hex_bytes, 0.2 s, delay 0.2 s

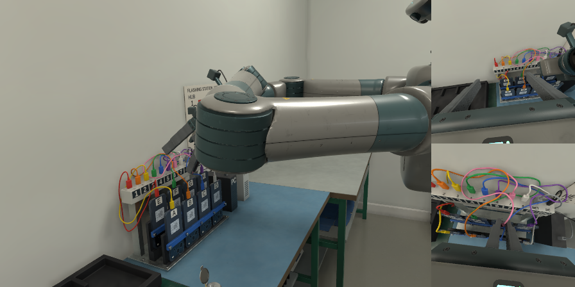R -102 319 1079, -44 87 25, 49 0 87, 14. L -101 181 867, -69 60 40, 50 0 87, 128. Base. Camera 566, -1 21 98, 100 5 0

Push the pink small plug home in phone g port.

80B7F38117707DE8E4F217FB6F9803800800800000800800800
